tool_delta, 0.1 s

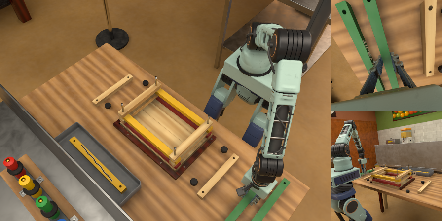R 305 1116 392, 0 100 0, -72 0 70, 27. Base. Camera 1154, -1 81 58, 100 1 0

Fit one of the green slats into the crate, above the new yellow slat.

R498509452500500503473 B500500500
